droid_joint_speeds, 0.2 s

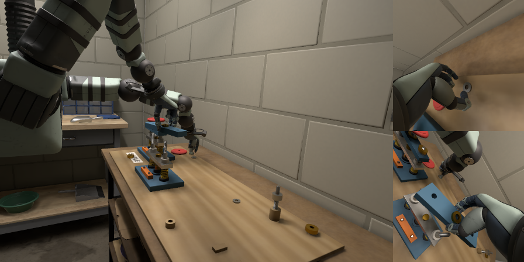R joints 154 11 49 125 39 -2 4, 438 -32 206, 0 0 -100, 97 26 0, 34, tips 12 15 105, 21 61 106, 6 62 106, -9 36 46. L joints 94 2 63 39 71 13 -6, 669 177 29, 0 -1 -100, -71 -70 0, 22, tips 13 -16 91, 14 -63 92, 5 -37 62, -8 -34 55. Torso joints 737. Base. Camera 146 -787 353, 47 86 -19, 88 -47 6

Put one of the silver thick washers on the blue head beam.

[-0.01, -0.52, 0.21, -0.12, 0.32, -0.12, 0.93, 0.76, 0.000, 0.000, 0.000, 0.000, 0.000, 0.000, 0.000, 0.000, 0.000, 0.000, 0.000, 0.000, -0.01, -0.01, 0.00, -0.01, 0.00, 0.00, 0.00, 0.73, 0.000, 0.000, 0.000, 0.000, 0.000, 0.000, 0.000, 0.000, 0.000, 0.000, 0.000, 0.000, 0.000, 0.000, 0.000, 0.00]
